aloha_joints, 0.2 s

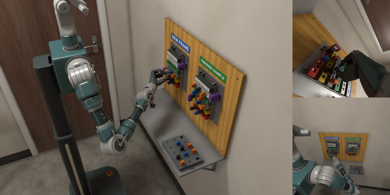R joints 10 36 -33 119 4 -2 -66, 545 -29 1153, 97 8 25, -8 100 0, 2, tips 17 34 124, 17 58 125, 6 45 62, -10 43 56, -22 42 51. Torso joints 837. Base. Camera 10 -1183 1974, 26 74 -62, 94 -35 -3
[0.172, 0.631, -0.584, 2.075, 0.066, -0.039, -1.158, 0.03, 0.017, 0.034, 0.124, 0.017, 0.058, 0.125, 0.006, 0.045, 0.062, -0.010, 0.043, 0.056, -0.022, 0.042, 0.051, 0.837, 0.000, 0.000, 0.000]

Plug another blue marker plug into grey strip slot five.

[0.131, 0.643, -0.569, 2.118, 0.058, -0.054, -1.162, 0.05, 0.016, 0.033, 0.124, 0.017, 0.060, 0.125, 0.006, 0.045, 0.062, -0.010, 0.043, 0.056, -0.021, 0.042, 0.051, 0.837, 0.000, 0.000, 0.000]
